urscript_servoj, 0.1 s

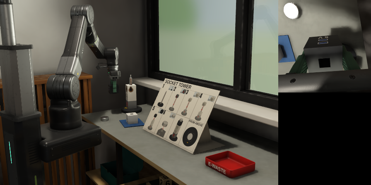R joints -32 48 72 0 60 64, 582 254 162, 0 0 -100, 52 85 0, 56. Torso joints 487. Base. Camera -772 -1286 575, 70 68 -21, 69 -72 -2
servoj([-0.5653, 0.8420, 1.2545, -0.0018, 1.0397, 1.1126])
rq_move(126)
set_torso([0.487])
set_base([0.000, 0.000, 0.0000])

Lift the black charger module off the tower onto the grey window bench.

servoj([-0.5471, 0.8751, 1.3592, -0.0012, 0.9019, 1.0944])
rq_move(149)
set_base([0.000, 0.000, -0.0004])
